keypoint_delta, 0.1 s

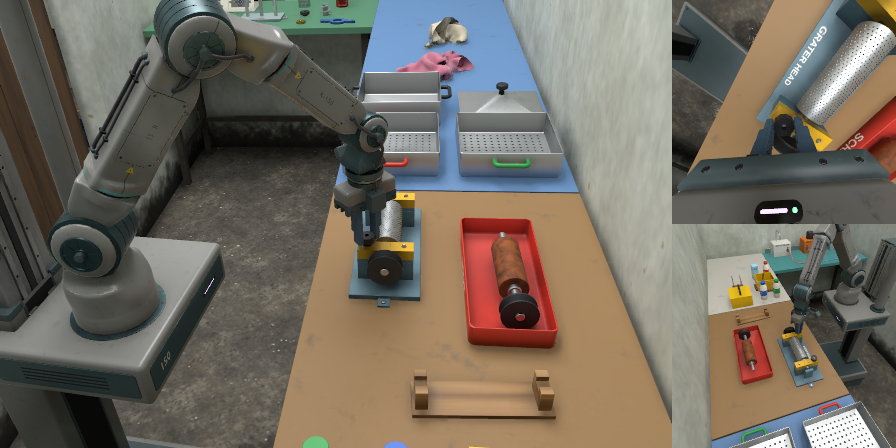R 24 687 993, 1 100 0, 84 0 54, 28. Camera 1647, -3 55 83, 100 5 0

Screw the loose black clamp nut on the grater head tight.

R499500499522500526482500478
